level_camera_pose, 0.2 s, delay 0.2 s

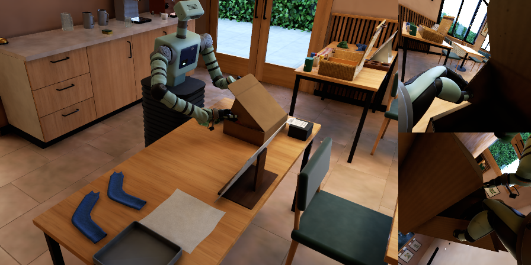R 241 823 1631, 88 -10 -46, 46 0 89, 27, tips 12 20 104, 18 59 105, 4 59 105. L 400 804 1884, 59 35 -72, -77 -1 -64, 0, tips 14 -32 105, 18 -44 104, 4 -44 105. Base. Camera 968, 1 50 87, 100 -2 0
R560706658588490454546500589027t500500500i500500500m500500500 L600701721559535428423499436000t500500500i500500500m500500500 B500500500

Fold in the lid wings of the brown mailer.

R560706658588490454546500589016t500505500i500494500m500492500 Lt501492498i499506497m500503499
